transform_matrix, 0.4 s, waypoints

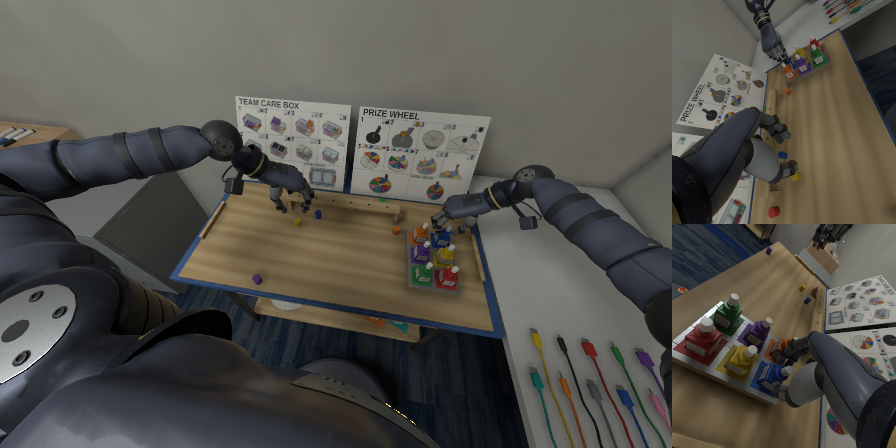R 593 -122 97, 0 0 -100, -19 98 0, 29, tips 15 25 124, 24 69 125, 6 69 125, -10 40 66, -21 39 60. L 431 279 192, 0 0 -100, -57 82 0, 34, tips 14 -22 125, 24 -72 126, 6 -72 125, -10 -40 66, -22 -39 60. Base. Head 23 53. Camera 119 29 625, 56 24 -79, 39 -92 0
right matrix: -0.982 -0.191 0.000 0.593 -0.191 0.982 0.001 -0.122 0.000 0.001 -1.000 0.097; gripper: 0.029; thumb: 0.015 0.025 0.124; index: 0.024 0.069 0.125; middle: 0.006 0.069 0.125; ring: -0.010 0.040 0.066; little: -0.021 0.039 0.060
left matrix: -0.819 -0.574 0.003 0.431 -0.574 0.819 0.005 0.279 -0.006 0.002 -1.000 0.192; gripper: 0.034; thumb: 0.014 -0.022 0.125; index: 0.024 -0.072 0.126; middle: 0.006 -0.072 0.125; ring: -0.010 -0.040 0.066; little: -0.022 -0.039 0.060
base: 0.000 0.000 0.000
head: 0.400 0.918

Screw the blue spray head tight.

right matrix: -0.870 -0.493 -0.001 0.594 -0.493 0.870 0.002 -0.121 -0.001 0.002 -1.000 0.098; gripper: 0.021; thumb: 0.015 0.029 0.124; index: 0.024 0.065 0.125; middle: 0.006 0.063 0.125; ring: -0.010 0.041 0.066
left matrix: -0.819 -0.574 0.003 0.431 -0.574 0.819 0.004 0.280 -0.004 0.002 -1.000 0.190; thumb: 0.015 -0.023 0.125; middle: 0.006 -0.071 0.125; ring: -0.010 -0.041 0.066; little: -0.021 -0.039 0.059
head: 0.394 0.918
